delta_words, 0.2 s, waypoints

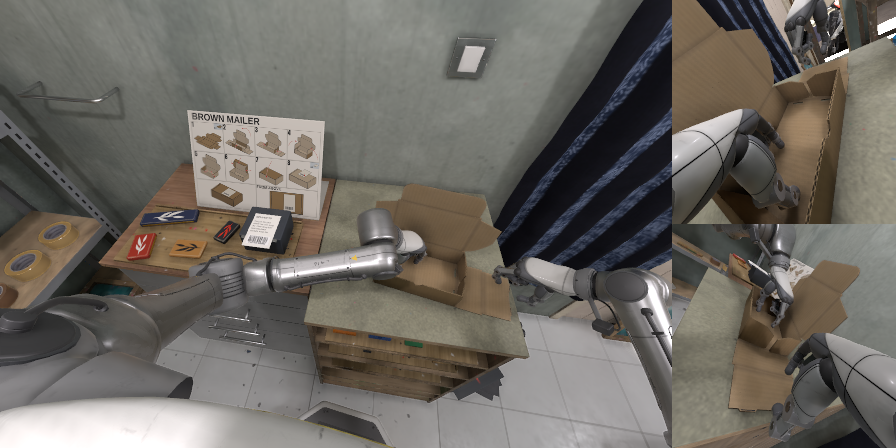R 435 635 314, -15 98 13, -71 -20 68, 29, tips 14 19 125, 17 80 124, 7 47 80, -11 43 71. L 190 654 396, 0 100 0, -90 0 -43, 40, tips 12 -13 134, 16 -92 135, 7 -47 80, -11 -44 71. Base. Head 15 50. Camera 1540, 0 77 64, 100 0 0

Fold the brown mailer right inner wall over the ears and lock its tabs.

R down 6 tipaway 0 open 1t500500497i500502499m500499500r500500501 L left 2 down 15 near 1 tipnear 1 tipleft 1 open 6t500502500i500491500m500500500r500500500 B500500500 E498499
